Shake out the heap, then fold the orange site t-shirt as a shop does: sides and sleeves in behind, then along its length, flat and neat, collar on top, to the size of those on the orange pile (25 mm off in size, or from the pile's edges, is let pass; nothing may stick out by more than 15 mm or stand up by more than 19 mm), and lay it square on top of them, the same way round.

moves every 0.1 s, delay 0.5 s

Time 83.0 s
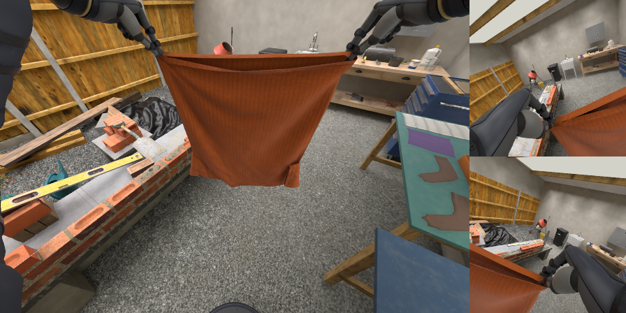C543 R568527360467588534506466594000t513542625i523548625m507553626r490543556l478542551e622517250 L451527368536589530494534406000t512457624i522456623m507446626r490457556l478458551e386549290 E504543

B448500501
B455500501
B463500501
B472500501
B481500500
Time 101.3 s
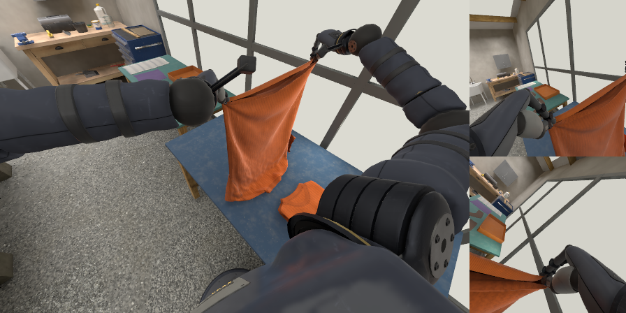C550 R577570431503581558473445579000t514542625i523549625m507552626r490543556l478542551e611560312 L491570354534578552541537417000t512457623i522457623m507446626r490457556l478458551e413538270 E465550

R484524516504503500500 L485525516503500501500
R484524516504503500500 L485524516503500501500
R484524517505502500500e480506519 L484524516502500501500e500515498
R484524517505502500500e478511519 L484524517502500501500e500514498
R485526517504502500500e476511519 L484524517503500501500e502516499
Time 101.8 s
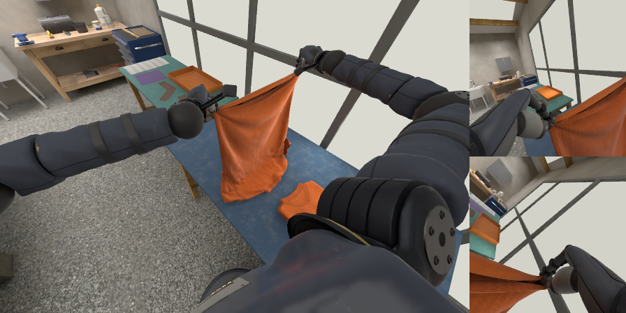C550 R568584442506576564475439575000t514542625i523549625m507552626r490543556l478542551e604553320 L481584365531577556540543419000t512457623i522457623m507446626r490457556l478458551e410556271 E465550

R484524517505502500500e474512519 L485525517503500501500e503522498
R485524516505502500500 L485523516503500501500e505528498
R487519512503502500500 L488518513e505530496
R491513508502502500500 L491513509501500501500e505524496
R495506504 L495506503
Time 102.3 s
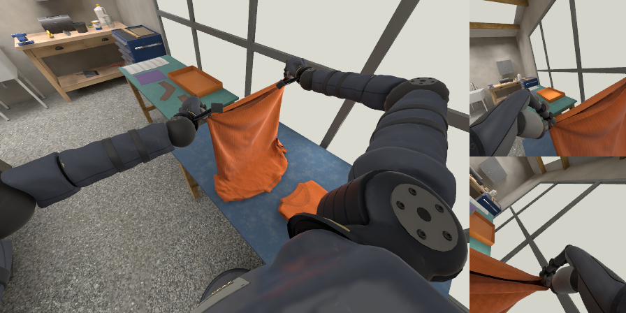C550 R560597450508572569478434571000t514542625i523549625m507551626r490543556l478542551e592556331 L473597373530575559539546421000t512457623i522457623m507446626r490457556l478458551e410566270 E465550

hold
L500499499501499500500
hold
hold
hold
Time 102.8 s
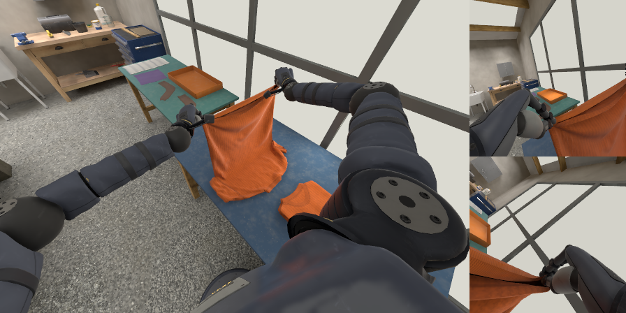C550 R554607457511568573480430568000t514542625i523549625m507551626r490543556l478542551e582561337 L467607381529574561538549422000t512457623i522457623m507446626r490457556l478458551e413578268 E465550

hold
hold
L499499499
R500499500
hold
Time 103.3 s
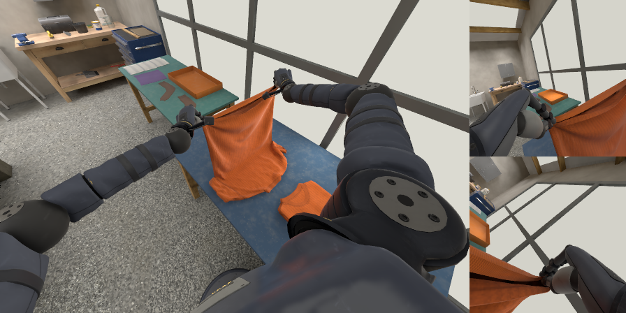C550 R553607458511567573480429568000t514542625i523549625m507551626r490543556l478542551e581561337 L467607381528573562539550423000t512457623i522457623m507446626r490457556l478458551e413578269 E465550

hold
hold
hold
R500499499
hold
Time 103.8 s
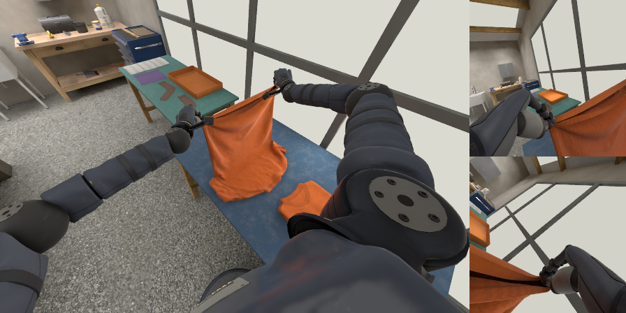C550 R553607458511567573480429568000t514542625i523549625m507551626r490543556l478542551e581561338 L467607381528573562539550423000t512457623i522457623m507446626r490457556l478458551e412578269 E465550

hold
hold
hold
hold
hold
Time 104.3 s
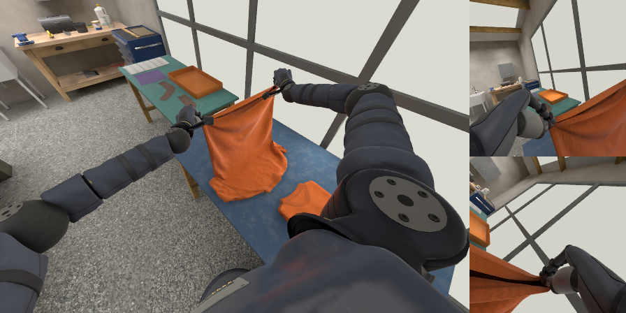C550 R553607458511568573480430568000t514542625i523549625m507551626r490543556l478542551e581561337 L467607381528573562539550423000t512457623i522457623m507446626r490457556l478458551e412578269 E465550

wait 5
Re501502500 Le499501500
hold
Re502503499 Le498502500
Re503504499 Le498502501
Re503505499 Le498503501
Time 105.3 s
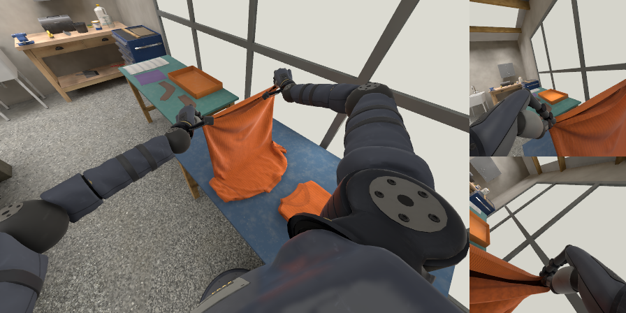C550 R553607458511567573480429568000t514542625i523549625m507551626r490543556l478542551e581561337 L467607381528573562539550423000t512457623i522457623m507446626r490457556l478458551e412578269 E465550

R499498500e503505499 Le498503501
Re503506498 L500498499e498504501
Re504507498 Le498504501
Re504508498 Le498504501
Re504509498 Le498505501
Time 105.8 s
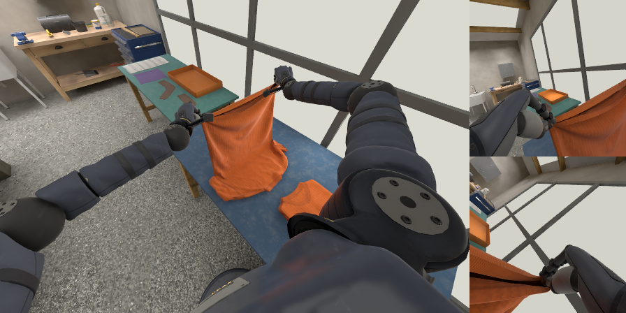C550 R553603458511568573480430568000t514542625i523549625m507551626r490543556l478542551e583559337 L467603381528573562539550423000t512457623i522457623m507446626r490457556l478458551e412576269 E465550

Re504509498 Le498506501
Re504510498 Le498506501
Re504511498 Le498506501
R500499499e504511498 Le498506501
Re503511498 Le498506501
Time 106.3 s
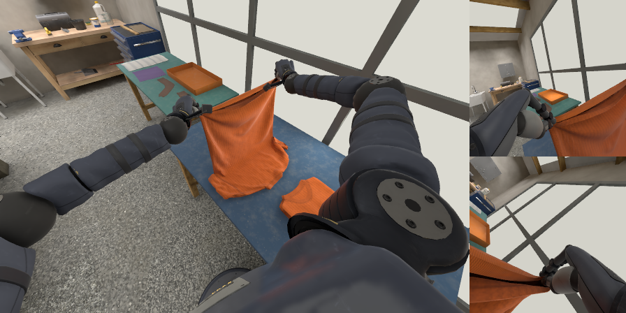C550 R553596458511568573480429568000t514542625i523549625m507551626r490543556l478542551e584557336 L467596381528573562539550423000t512457623i522457623m507446626r490457556l478458551e411571270 E465550

Re503512498 Le499507501
Re502511498 Le499507501
Re502511498 Le499506501
Re502513498 Le499507500
Re501511498 Le500507500
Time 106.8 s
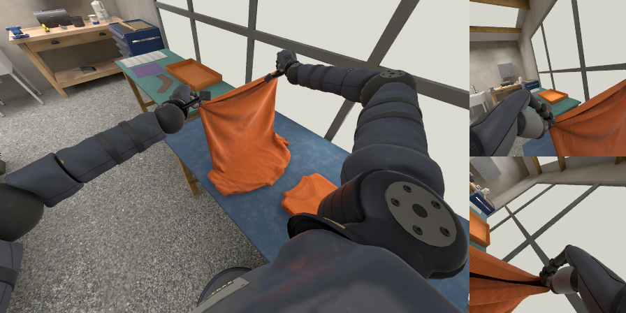C550 R553585458511567573480430568000t514542625i523549625m507551626r490543556l478542551e586551335 L467585381528573562539550423000t512457623i522457623m507446626r490457556l478458551e410563270 E465550

Re501511498 Le500507500
Re501512498 Le501506500
R500499500e500511499 Le500507500
Re500510499 Le501506499
Re500510499 Le501506500
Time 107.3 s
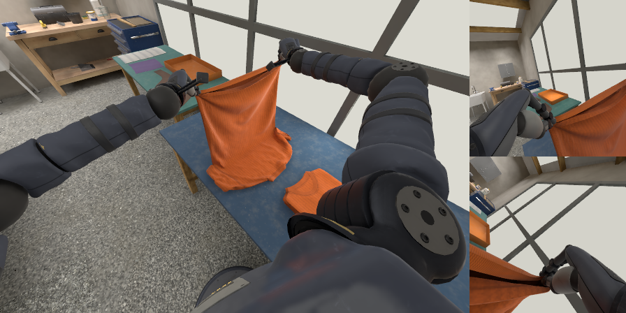C550 R553575458511568573480430568000t514542625i523549625m507551626r490543556l478542551e587548334 L467575381528573562539550423000t512457623i522457623m507446626r490457556l478458551e410558270 E465550

Re500509499 Le501507499
Re499509499 Le501506500
Re499510499 Le501506500
Re499509499 Le502507499
Re498509499 Le502507499
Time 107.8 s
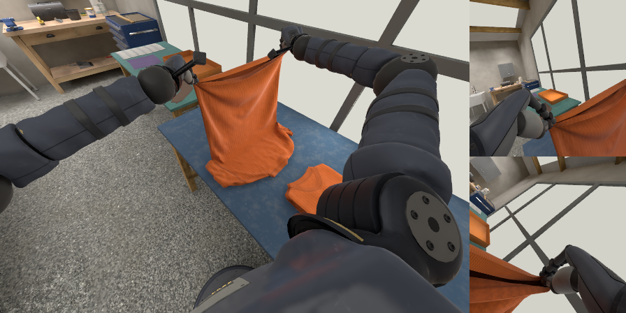C550 R553565458510568573480430568000t514542625i523549625m507551626r490543556l478542551e587544333 L467565381528573562539550423000t512457623i522457623m507446626r490457556l478458551e410551270 E465550

Re498511499 Le502508499
Re498511499 Le502508499
Re498510499 Le502507499
Re498509499 Le503507499
Re497509499 Le503508499
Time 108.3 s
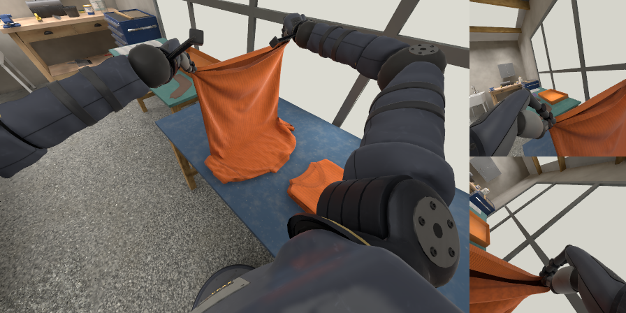C550 R553555458511568573480430568000t514542625i523549625m507551626r490543556l478542551e587538333 L467555381528573562539550423000t512457623i522457623m507446626r490457556l478458551e411545270 E465550

Re497510499 Le503508499
Re497510499 Le503508499
Re496509499 Le503508499
Re496509499 Le504508499
R500500499501500500500e496509499 Le504508499
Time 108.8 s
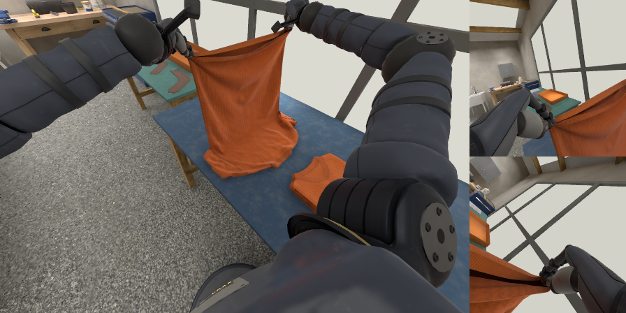C550 R553546458510567573480429568000t514542625i523549625m507551626r490543556l478542551e585535332 L467546381528573562539550423000t512457623i522457623m507446626r490457556l478458551e412540270 E465550

Re495510499 Le505509499
Re495509500 Le504508499
Re496507500 Le503506499
Re496505500 Le502504499
L500501499
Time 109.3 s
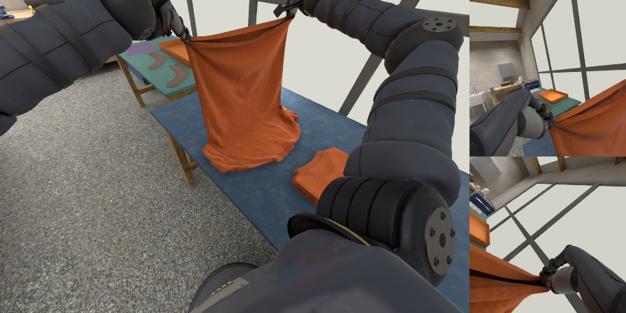C550 R553536458510567573480429568000t514542625i523549625m507551626r490543556l478542551e583530332 L467536381528573562539550423000t512457623i522457623m507446626r490457556l478458551e414534270 E465550

Re498504500 Le501504500
hold
Re498504500 Le501504500
R500500500
hold
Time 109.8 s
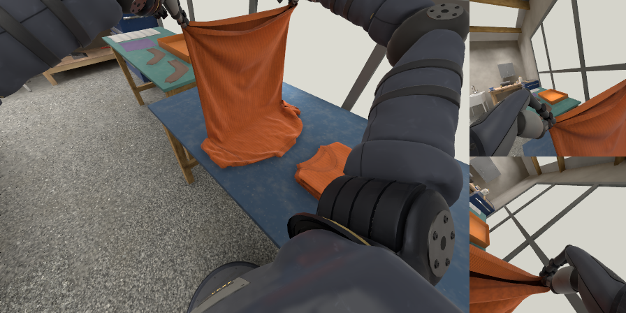C550 R553529458510567574480429568000t514541625i523549625m507551626r490543556l478542551e581527332 L467529381528573562539550423000t512457623i522457623m507446626r490457556l478458551e416531269 E465550

hold
hold
hold
hold
hold
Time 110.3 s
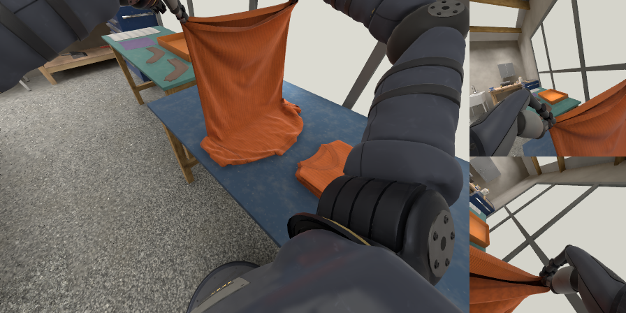C550 R553527458510567574480429568000t514542625i523549625m507551626r490543556l478542551e581526332 L467527381528573562539550423000t512457623i522457623m507446626r490457556l478458551e417530270 E465550

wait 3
R501499499
L500500499 B501500500
R501499498 L501500498 B502500500
R502500497 L502500497 B503500500
R503500497 L502500497 B503500501
R503500496 L503499496 B504500501
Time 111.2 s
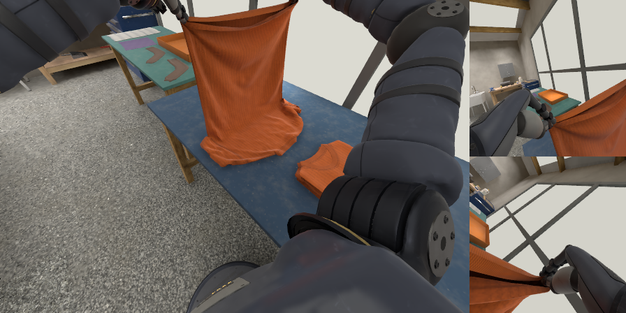C550 R553527458510567574480429568000t514542625i523549625m507551626r490543556l478542551e581526332 L467527381528573562539550423000t512457623i522457623m507446626r490457556l478458551e417530270 E465550

R503499495 L503499495 B505500501
R503499495 L503499494 B506500501
R504500494 L503500494500501500500 B507500501
R506500493 L504500494 B508500501
R507500493 L506500494 B508500501
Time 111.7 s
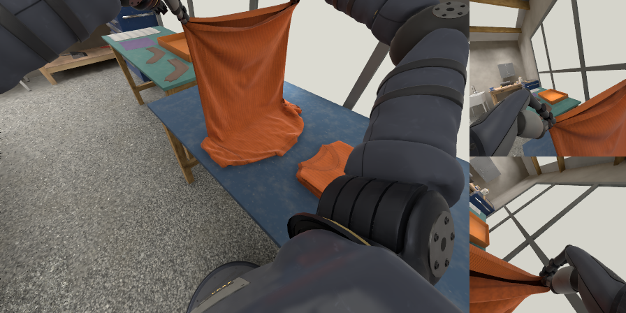C550 R555527456510567573480429568000t514541625i523549625m507551626r490543556l478542551e583527331 L468527379528573562539550423000t512457623i522457623m507446626r490457556l478458551e416530269 E465550

R507500492 L507500493 B509500501
R507500491 L507500491 B510500501
R508499491 L506499491 B511500501
R508500491 L507500491 B511500501
R508499490500501500500 L508500490e499495497 B511500502
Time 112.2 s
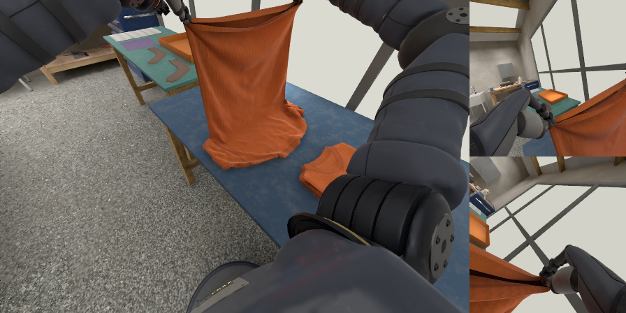C550 R557527453510567574480429567000t514541625i523549625m507551626r490543556l478542551e587528329 L470527377529573561538550422000t512457623i522457623m507446626r490457556l478458551e415530269 E465550

R509500489 L509500489 B512500502
R510499488 L509499489 B513500502
R510500488 L509499489500501500500 B514500501
R510500488 L509500489 B514500502
R511500487 L509500488 B514500502
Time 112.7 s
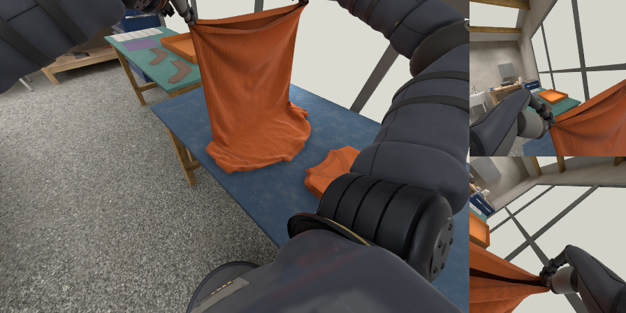C550 R562527449511567574480429568000t514541625i523549625m507551626r490543556l478542551e593532326 L474527372529573562538550422000t512457623i522457623m507446626r490457556l478458551e414528268 E465550

R511499486 L510500487 B515500502
R512499486500501500500 L511499487 B516500502
R512500486 L511500487 B516500502
R511501487 L511500487499501500500e501494498 B516500502
R512499486 L511500487e501493497 B516500502
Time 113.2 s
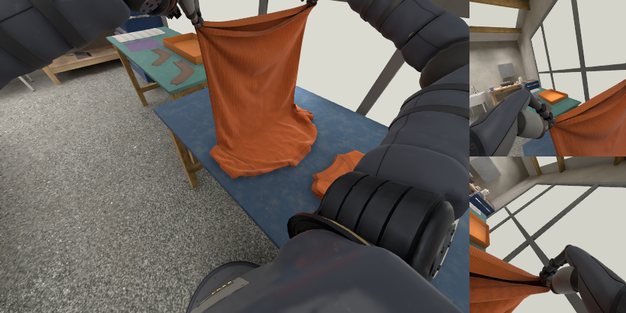C550 R567527442511567573481429568000t514541625i523549625m507551626r490543556l478542551e600538322 L479527367529573561538550422000t512457623i522457623m507446626r490457556l478458551e414527268 E465550

R513499485 L511500486 B517500502
R513500484 L512500485 B517500502
R512500485500501500500 L511499486500501500500 B517500502
R513500485 L512500486 B517500502
R513499484 L512500485 B518500502
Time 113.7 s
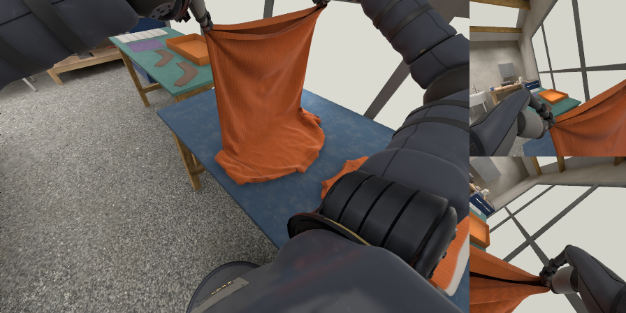C550 R573527435512567573481429568000t514541625i523549625m507551626r490543556l478542551e605547318 L485527360530574561537550422000t512457623i522457623m507446626r490457556l478458551e414525267 E465550

R512499484 L512499485 B518500503
R512500485e502518496 L512499486 B517500503
R513500485499501500500e500518498 L511500486 B517500502
R514499484 L512500485500501500500 B517500502
R513499484 L512500486e504494499 B518500502
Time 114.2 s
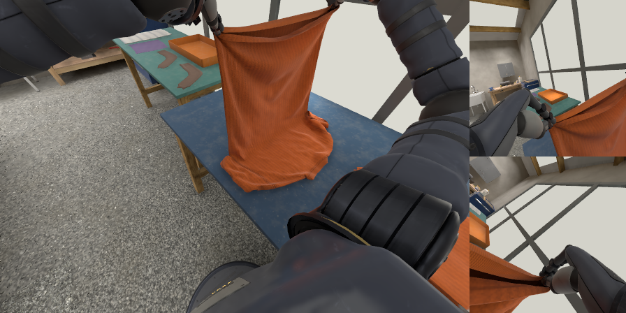C550 R581527427512567573482429568000t514541625i523549625m507551626r490543556l478542551e608557315 L492527352531573561536550421000t512457623i522457623m507446626r490457556l478458551e416523267 E465550

R512500485 L511500486e505493499 B517500502
R512500485 L511500486e505494499 B517500502
R513500485500501500500 L512500485 B517500502
R513499485 L512499485500501500500 B517500502
R512499485 L510499487 B516500502
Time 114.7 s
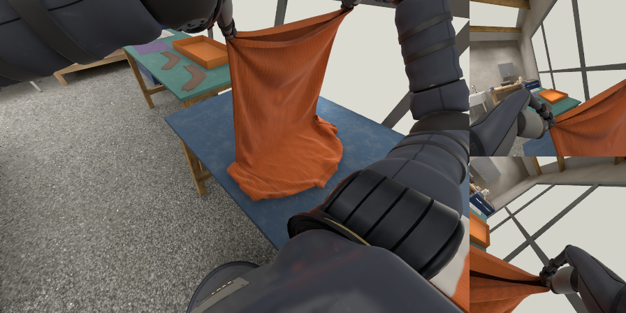C550 R588527418513567573483429569000t514541625i523549625m507551626r490543556l478542551e609566313 L498527345531573560536550421000t512457623i522457623m507446626r490457556l478458551e418521267 E465550

R511500485 L509500487 B516500502
R511499486 L510500486 B516500502
R511499486500501499500 L511500487 B515500502
R511500487 L510499488 B514500502
R511500487 L510499488500501500500e506494499 B514500502
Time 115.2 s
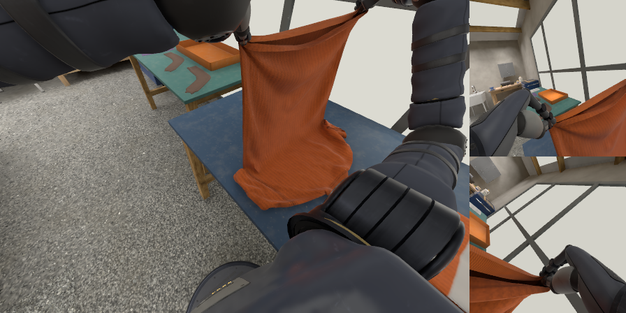C550 R595527410513567573483429569000t514541625i523549625m507551626r490543556l478542551e609573311 L505527337532573560535550421000t512457623i522457623m507446626r490457556l478458551e421518267 E465550

R510499487 L509500488e506493498 B514500502
R509499487 L508500489 B513500502
R509500488500501500500 L508500489 B512500502
R510499489 L508500489 B512500501
R509499489 L508499490 B512500501
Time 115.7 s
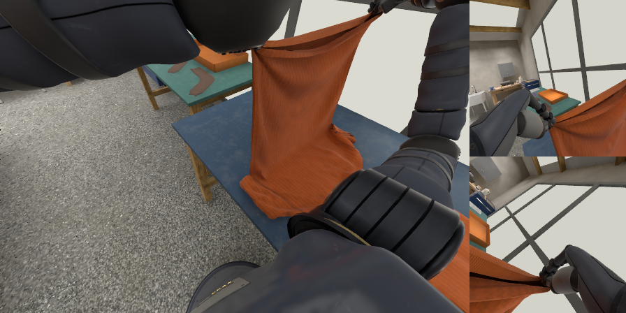C550 R601527403514567573483429569000t514542625i523549625m507551626r490543556l478542551e609578309 L510527330532573560535550421000t512457623i522457623m507446626r490457556l478458551e424516267 E465550

R508500490 L507499491500501500500 B511500501
R507500491 L506500492 B510500501
R506499491 L506500492 B509500501
R506499491 L506499492 B508500501
R506500492500501500500 L505499492 B508500501
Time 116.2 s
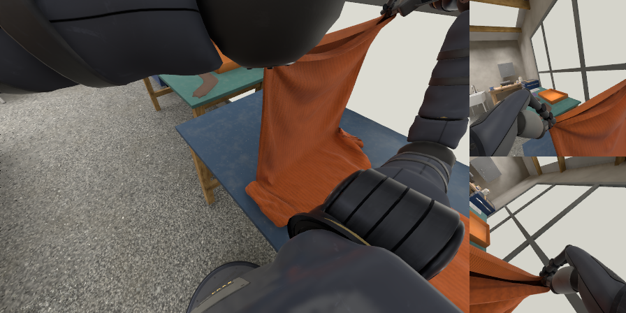C550 R606527397515567573484429569000t514542625i523549625m507551626r490543556l478542551e609581308 L515527325532573560534550420000t512457623i522457623m507446626r490457556l478458551e428514267 E465550

R505500493 L505500493 B507500501
R504500495 L504500495 B506500501
R504499495 L503500495 B506500501
R504499495 L503499495 B505500500
R504500496 L503500497 B504500500
